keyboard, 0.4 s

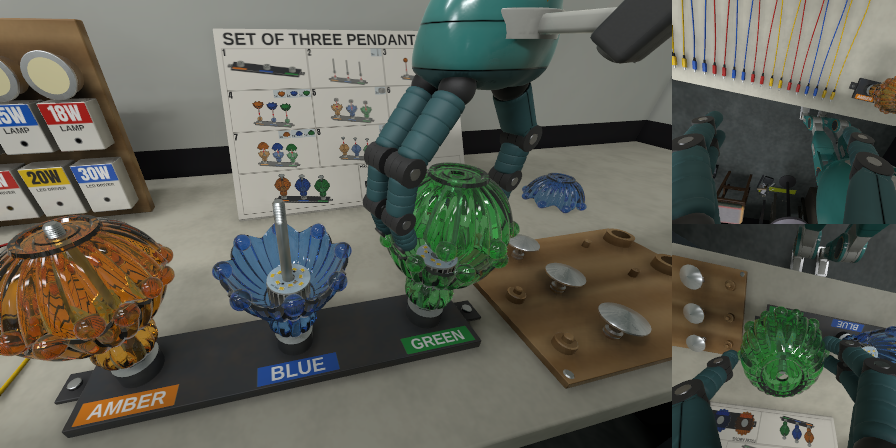R 88 107 193, 0 100 0, -89 0 -45, 91, tips 0 -59 145, 12 49 147, -12 50 147. L -424 -50 13, 0 100 0, 93 0 37, 126, tips 0 75 145, 12 -74 147, -12 -74 147. Base. Head -18 32. Camera 242, 0 53 85, 100 0 0

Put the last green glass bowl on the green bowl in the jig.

R> f11 x15
